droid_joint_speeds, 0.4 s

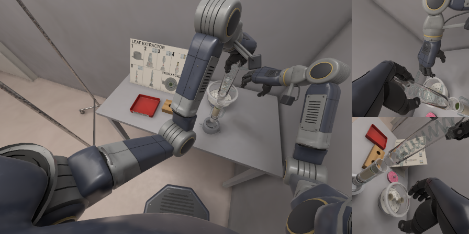R joints 42 50 -31 89 58 -90 -53, 572 -264 292, 33 -7 -94, 52 84 12, 60, tips 15 9 125, 21 85 125, 4 84 126, -12 85 121, -28 87 109. L joints -42 66 8 83 -4 -97 -24, 531 -136 426, 32 -4 -95, -58 78 -23, 33, tips 16 -21 124, 21 -70 126, 4 -69 126, -12 -63 121, -28 -65 109. Torso joints 615. Base. Camera 105 7 705, 56 8 -83, 14 -99 0

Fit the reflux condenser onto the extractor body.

[0.00, 0.00, 0.00, 0.00, 0.00, 0.00, 0.00, 0.37, 0.000, 0.000, 0.000, 0.000, 0.000, 0.000, 0.000, 0.000, 0.000, 0.000, 0.000, 0.000, 0.000, 0.000, 0.000, -0.03, -0.06, -0.02, 0.03, -0.01, 0.03, 0.03, 0.81, -0.003, 0.001, 0.000, 0.000, 0.000, 0.000, 0.000, 0.000, 0.000, 0.000, 0.000, 0.000, 0.000, 0.000, 0.000, 0.000, 0.000, 0.000, 0.000]
